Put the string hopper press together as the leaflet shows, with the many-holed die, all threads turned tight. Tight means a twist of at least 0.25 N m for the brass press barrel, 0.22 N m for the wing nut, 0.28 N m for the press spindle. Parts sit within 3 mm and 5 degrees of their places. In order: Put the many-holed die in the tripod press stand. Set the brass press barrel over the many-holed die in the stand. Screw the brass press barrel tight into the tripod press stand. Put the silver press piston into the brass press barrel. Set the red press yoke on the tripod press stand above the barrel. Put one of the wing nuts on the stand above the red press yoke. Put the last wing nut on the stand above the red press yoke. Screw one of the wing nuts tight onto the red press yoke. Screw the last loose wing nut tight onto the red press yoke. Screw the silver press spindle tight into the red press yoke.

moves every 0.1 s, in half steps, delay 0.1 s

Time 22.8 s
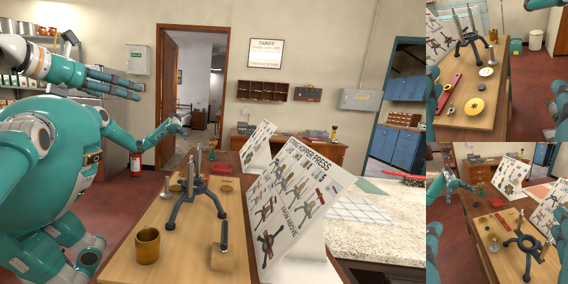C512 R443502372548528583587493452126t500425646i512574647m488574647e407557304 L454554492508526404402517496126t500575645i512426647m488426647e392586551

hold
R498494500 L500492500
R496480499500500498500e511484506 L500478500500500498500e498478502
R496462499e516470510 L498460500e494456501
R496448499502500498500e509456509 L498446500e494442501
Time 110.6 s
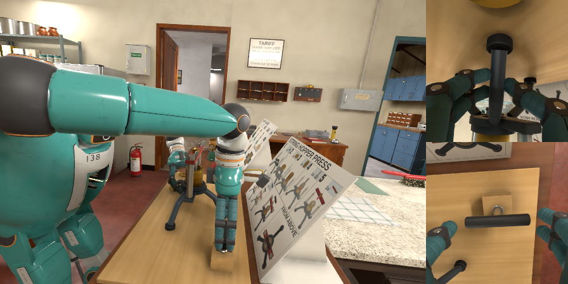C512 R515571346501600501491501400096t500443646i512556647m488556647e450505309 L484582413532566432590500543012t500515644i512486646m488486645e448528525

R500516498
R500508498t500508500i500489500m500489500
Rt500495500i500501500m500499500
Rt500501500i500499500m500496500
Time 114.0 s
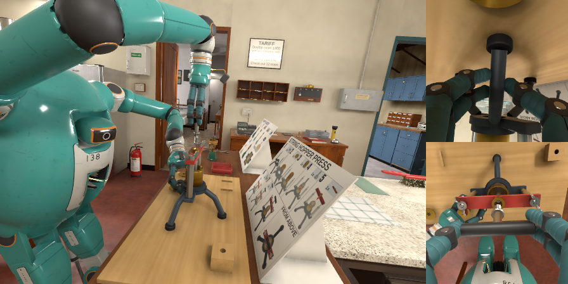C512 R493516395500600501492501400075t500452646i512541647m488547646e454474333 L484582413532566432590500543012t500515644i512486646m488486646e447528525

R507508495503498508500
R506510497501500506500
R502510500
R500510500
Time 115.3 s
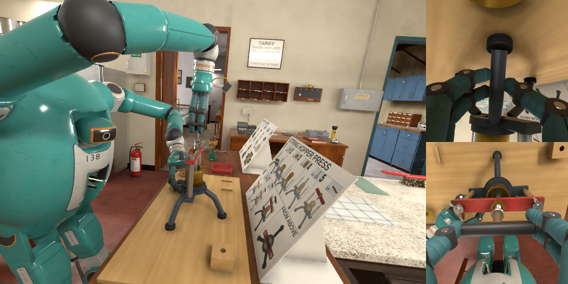C512 R494521395497600502493502400075t500452646i512541647m488547646e455478333 L484582413532566432590500543012t500515644i512486646m488486646e447528525

R498516500
R498510500t500510500i500496500m500489500
R500504500t500503500i500499500m500496500
R500498500t500499500i500501500m500501500
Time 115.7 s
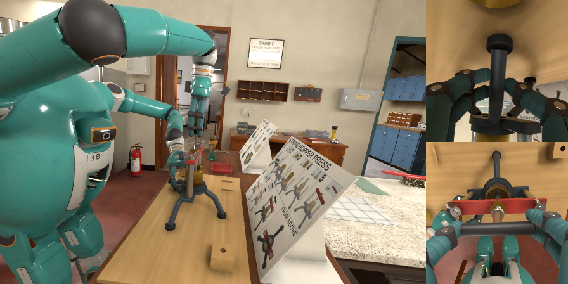C512 R494524395497600501493501400075t500452646i512541647m488547647e455479332 L484582413532566432590500543012t500515644i512486646m488486646e447528525

R500494500t500498500i500502500m500502500
R500494500t500497500i500504500m500503500
R496498499t500496500i500505500m500504500
R489502498t500489500i500515500m500511500
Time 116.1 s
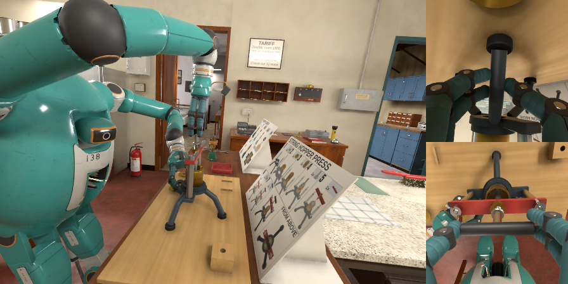C512 R494524395497600501493501400081t500449646i512544647m488550647e455478332 L484582413532566432590500543012t500515644i512486646m488486646e447528525

R473504496t500492500i500515500m500508500
R462502492t500495500i500513499m500505500
R471500472i500504500
R493500459
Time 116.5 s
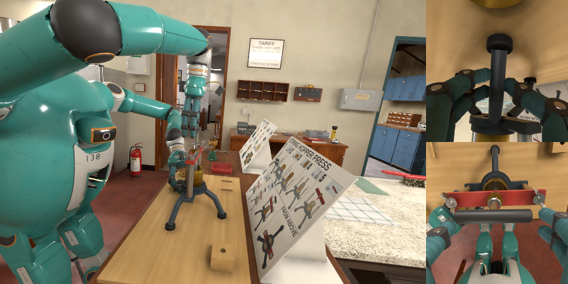C512 R488524394498600501493501400101t500441646i512559647m488558647e453478327 L484582413532566432590500543012t500515644i512486646m488486646e447528525

R541500475500492500500i500499500 Lt500484493m500511496
R580500495500484500500
R585502474500482500500
R567502435500482498500
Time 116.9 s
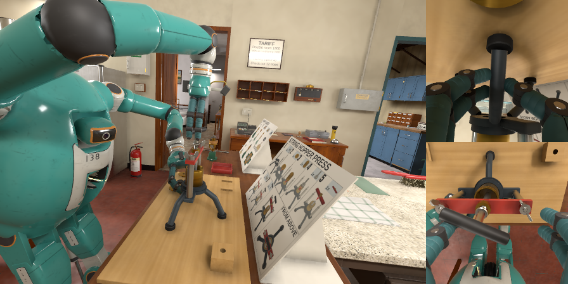C512 R495524389497600501499501400100t500441646i512558647m488558647e454480328 L484582413532566432590500543012t500515644i512486646m488486646e447528525

R520502410500484498500t500501500
R474502413500484498500t500503500
R437502449500482498500e463494423
R418502491500480498500t500504500
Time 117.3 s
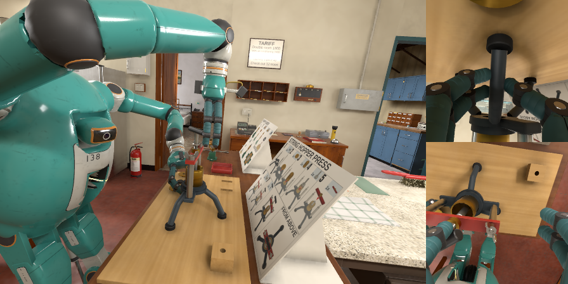C512 R499525371498600501514501401102t500439645i512558647m488558647e449481315 L484582413532566432590500543012t500515644i512486646m488486646e447528525

R427500538500480500500t500503500
R453498576500482500500
R501500593500482500500
R546500588500482500500t500499500i500498500m500498500
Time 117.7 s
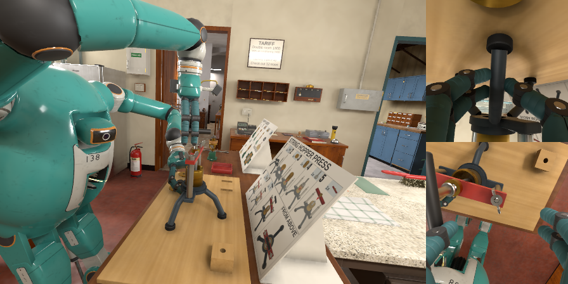C512 R487525379499600501526501403096t500445646i512558647m488558647e449480315 L484582413532566432590500543012t500515644i512486646m488486646e448528525

R582500556500482500500t500500501i500497500m500497500
R598500517502482498500t500505501i500494501m500494501
R586502470502482498500t500511501i500491501m500491501
R558502434500482498500t500509500i500493501m500493501
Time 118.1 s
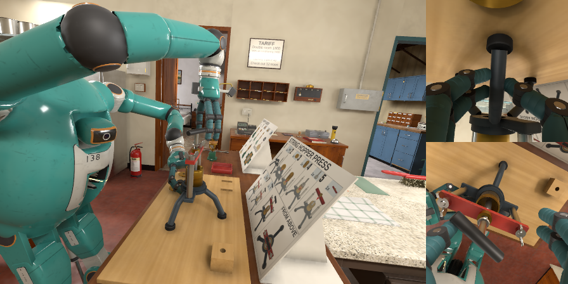C512 R504525390499600501542501409092t500445646i512554647m488554647e457482334 L484582413532566432590500543012t500515644i512486646m488486646e448528525

R511502417499482496500t500509500i500494500m500494500
R468502424499482496500t500504500i500499500m500499500
R431502458500482498500t500509499i500494499m500494499e467494422
R411500502500482500500t500506499
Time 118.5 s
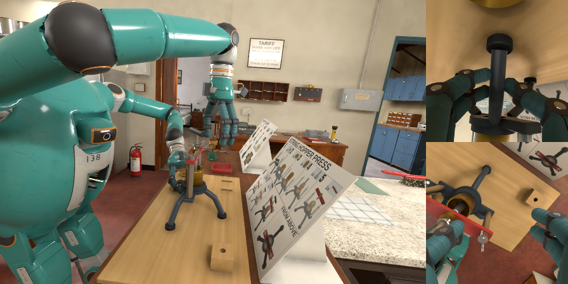C512 R504525375500600501554500416078t500453646i512548647m488548647e452483320 L484582413532566432590500543012t500515644i512486646m488486646e448528525

R423500551500482502500t500508499i500492499m500492499
R453502584500482502500t500493500i500502500m500502500
R501502597500482502500t500489500m500504500
R547500590500482500500t500486500
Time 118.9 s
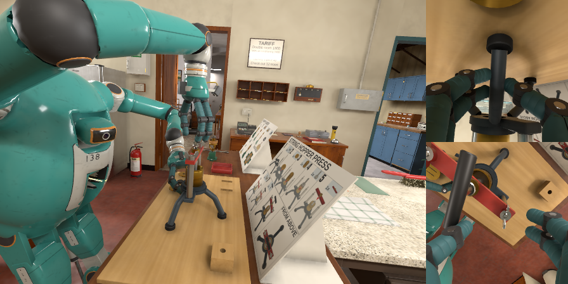C512 R490525387500600501565500424067t500460646i512543647m488543647e454482326 L484582413532566432590500543012t500515644i512486646m488486646e447528525

R581500554500482500500t500489500
R599500511500482498500
R583502461500482498500t500497500
R553502427500484498500t500501500
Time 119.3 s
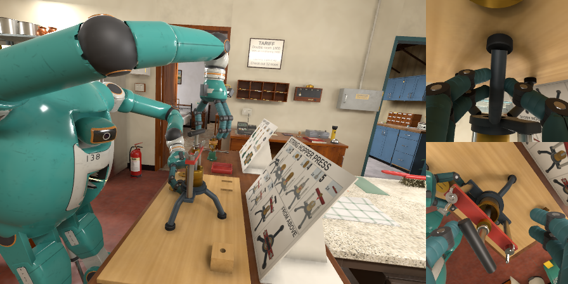C512 R508525395499600500575501434085t500445645i512547647m488547647e458483341 L484582413532566432590500543012t500515644i512486646m488486646e448528525

R507502414500484498500t500504500
R461502421500482498500t500506500
R426502457500480498500t500507500
R412502504500480500500t500505500
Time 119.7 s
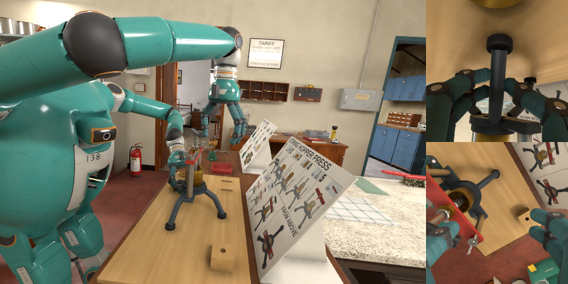C512 R506526379500600500583500444080t500450645i512547647m488547647e454484324 L484582413532566432591500543012t500515644i512486646m488486646e447528525

R425502552500482502500e496490499
R457502586500482502500
R505498596500482502500
R548502588500482502500t500497500
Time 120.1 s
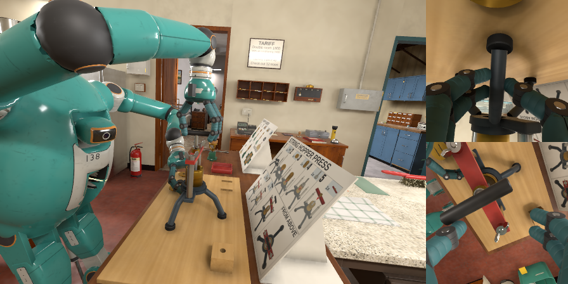C512 R494526389501600500589500455075t500455645i512547647m488547647e454483326 L484582413532566432590500543012t500515644i512486646m488486646e447527525

R581500550500482500500
R594502505500482498500t500498500
R578502457500482498500
R547502426500482498500t500502500
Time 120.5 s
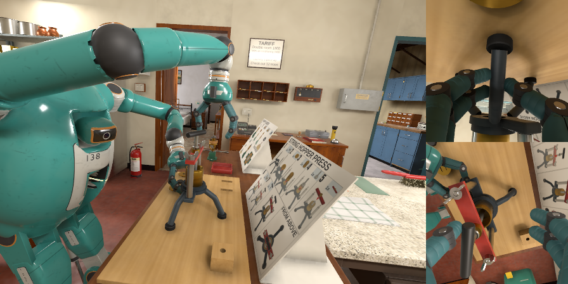C512 R508526400499600500595501469080t500449645i512547647m488547647e459484346 L484582413532566432591500543012t500515644i512486646m488486646e447528525

R499502415500484498500t500503500
R454502428500482498500t500504500
R422500466500482498500
R409500512500482500500t500503500i500496500m500496500 Lm500511495
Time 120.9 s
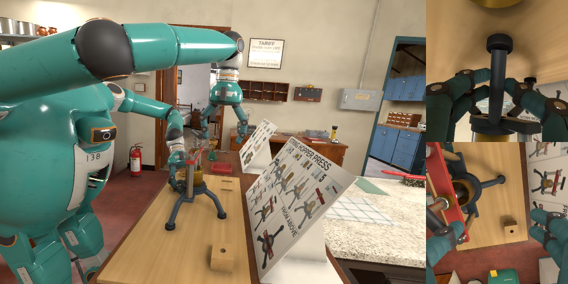C512 R507527383500600500599500483076t500454645i512547647m488547647e456485329 L484582413532566432590500543012t500515644i512486646m488486646e447527525

R428502558500482502500t500509500i500489500m500489500
R458500582500488502500t500502500i500496500m500496500
R483500557500524502500t500507500i500493500m500493500
R497500519500562502500t500513499i500490499m500489499
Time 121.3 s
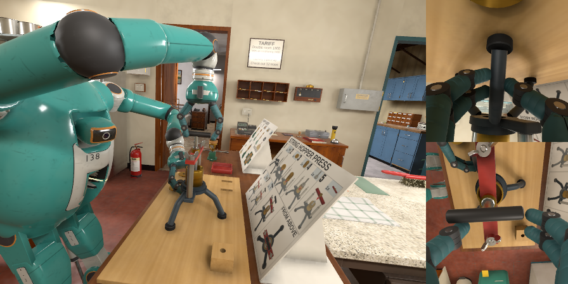C512 R494527395500600500600500491064t500460645i512540647m488541647e457484333 L484582413532566432591500543012t500515644i512486646m488486646e447528525

R502500498502578502500t500514498i500489498e496486499
R501500496502582500500t500514497i500489498m500489498
R502500498500584500500t500497500i500503500m500504500
R502500498500580502500t500494501i500506501m500506501
